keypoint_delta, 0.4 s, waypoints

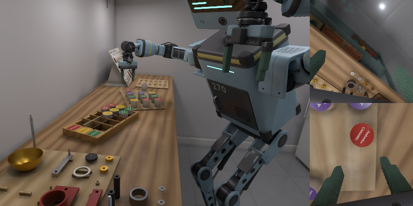R -161 306 1387, 1 100 1, -89 1 -46, 59. L 243 94 590, 0 100 0, 44 0 -90, 110. Base. Camera 421, 2 31 95, 100 -5 0

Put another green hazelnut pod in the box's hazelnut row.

R500499499500501499499501501 L501500499499500501499500501 B522553484
